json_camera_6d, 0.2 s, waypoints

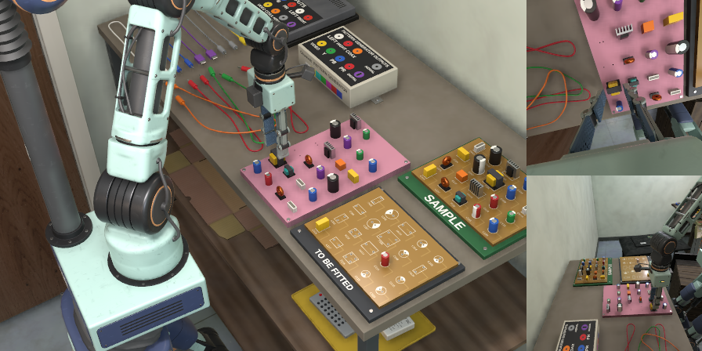R 28 -72 1914, 8 73 68, 51 55 -66, 41. Camera 1312, -7 -73 -68
{"arm": {"position": [0.028, -0.072, 1.914], "rotation": [0.856, -0.397, 0.332, 0.512, 0.555, -0.656], "gripper": 0.041}}

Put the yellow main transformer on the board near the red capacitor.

{"arm": {"position": [0.028, -0.071, 1.915], "rotation": [0.855, -0.398, 0.332, 0.513, 0.557, -0.653], "gripper": 0.041}}
